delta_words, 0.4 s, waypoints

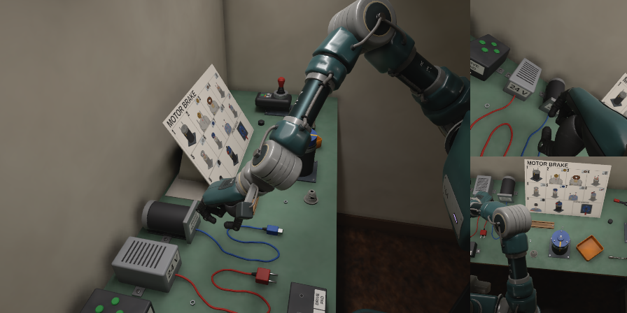R -54 546 486, -5 100 2, -92 -6 39, 8, tips 18 30 107, 18 64 108, 6 44 74, -10 40 66, -22 39 60. Base. Camera 682, -2 59 80, 100 4 0

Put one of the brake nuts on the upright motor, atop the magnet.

R left 65 down 88 near 102 cw 13 tipleft 1 close 1t500500500i500500500m500500499r500500500l500500500 B500500500
